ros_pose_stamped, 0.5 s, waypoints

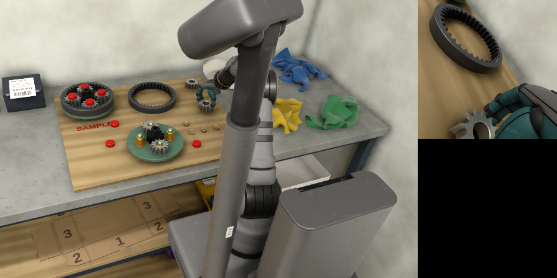R 576 -83 34, 0 0 -100, 92 38 0, 36, tips 13 11 105, 19 60 105, 5 59 105. Base. Camera -464 419 814, 69 -35 -63, -38 -92 10
pose: {position: {x: 0.5756, y: -0.0830, z: 0.0339}, orientation: {x: 0.556, y: 0.831, z: -0.003, w: 0.000}}
gripper: {position: 0.0360}
thumb: {thumb_x: 0.0127, thumb_y: 0.0109, thumb_z: 0.1046}
index: {index_x: 0.0195, index_y: 0.0600, index_z: 0.1053}
middle: {middle_x: 0.0052, middle_y: 0.0591, middle_z: 0.1049}
base: {forward: 0.0000, left: 0.0000, turn_left: 0.000}

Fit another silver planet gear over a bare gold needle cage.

pose: {position: {x: 0.5361, y: -0.0348, z: 0.1120}, orientation: {x: 0.630, y: 0.776, z: -0.003, w: 0.001}}
gripper: {position: 0.0213}
thumb: {thumb_x: 0.0138, thumb_y: 0.0324, thumb_z: 0.1005}
index: {index_x: 0.0190, index_y: 0.0495, index_z: 0.1030}
middle: {middle_x: 0.0044, middle_y: 0.0479, middle_z: 0.1009}
base: {forward: -0.0001, left: 0.0000, turn_left: 0.000}
